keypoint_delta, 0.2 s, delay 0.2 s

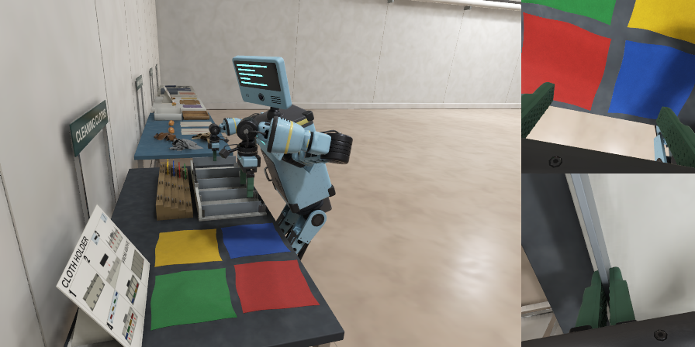R -292 673 2110, 0 100 0, 26 0 -97, 5. L -34 432 1042, 0 100 0, -24 0 97, 110. Base. Camera 743, 1 34 94, 100 -4 0

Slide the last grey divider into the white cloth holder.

R500510500502500495500500505 L500500500 B500500500
